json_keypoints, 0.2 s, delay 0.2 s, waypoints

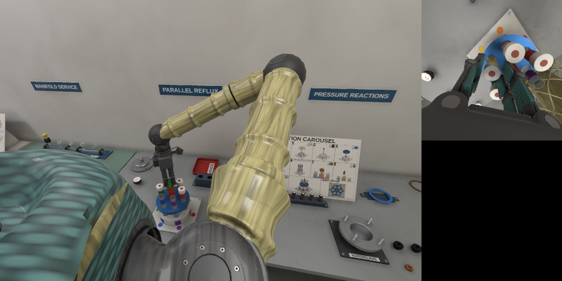R 599 -6 176, 0 0 -100, -94 -35 0, 35. Base. Camera -48 -234 789, 84 4 -54, 3 -100 -4
{"arm": {"points": [599.3, -6.0, 296.3, 624.8, 3.7, 176.2, 572.8, -15.4, 176.4]}, "base": [0.0, 0.0, 0.000]}

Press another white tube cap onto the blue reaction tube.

{"arm": {"points": [598.4, -4.9, 302.7, 625.4, 4.3, 182.6, 571.2, -15.2, 182.8]}}
